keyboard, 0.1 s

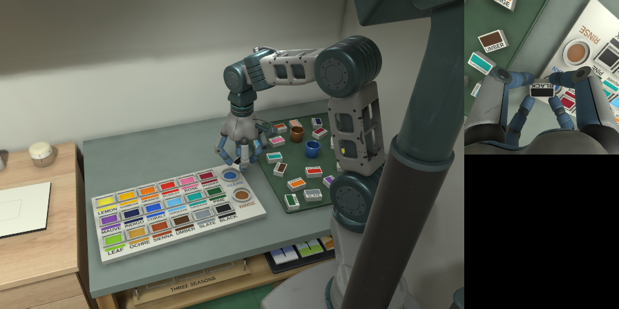R 26 699 871, 0 100 1, -99 0 -13, 43, tips 0 -30 157, 31 0 156, 0 31 157, -31 0 157. Base. Camera 774, 0 62 79, 100 0 0

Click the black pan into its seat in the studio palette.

> a9 s27 e5 x15
